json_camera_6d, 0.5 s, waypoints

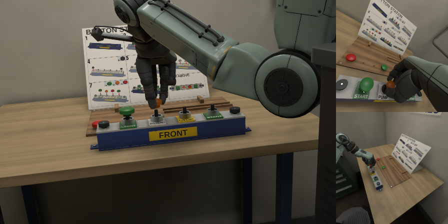R -32 -32 899, 7 95 30, 28 -30 91, 19, tips 20 37 148, 31 75 150, 7 76 150, -13 52 68. Base. Camera 331, -7 -95 -29
{"arm": {"position": [-0.032, -0.032, 0.899], "rotation": [-0.958, -0.022, 0.285, 0.278, -0.303, 0.912], "gripper": 0.019, "thumb": [0.020, 0.037, 0.148], "index": [0.031, 0.075, 0.150], "middle": [0.007, 0.076, 0.150], "ring": [-0.013, 0.052, 0.068]}, "base": [0.000, 0.000, 0.000]}

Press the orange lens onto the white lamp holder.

{"arm": {"position": [-0.033, -0.027, 0.898], "rotation": [-0.958, -0.018, 0.286, 0.278, -0.299, 0.913], "gripper": 0.004, "thumb": [0.023, 0.069, 0.136], "index": [0.029, 0.059, 0.145], "middle": [0.007, 0.059, 0.143], "ring": [-0.013, 0.052, 0.068]}, "base": [0.000, 0.000, 0.000]}
